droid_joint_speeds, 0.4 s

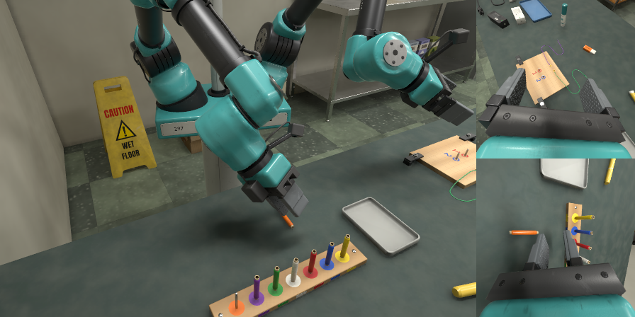R joints -19 52 82 24 26 51, 725 45 76, 28 58 -76, 72 39 57, 28. L joints 3 27 122 -100 74 -45, 599 428 189, 23 85 -48, 93 -34 -14, 94. Camera 1130 -121 485, -80 13 -58, 17 98 -1

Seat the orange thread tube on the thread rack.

[-0.12, -0.05, 0.17, -0.70, -0.02, 0.06, 0.70, 0.00, 0.00, 0.00, 0.00, 0.00, 0.00, 0.00]
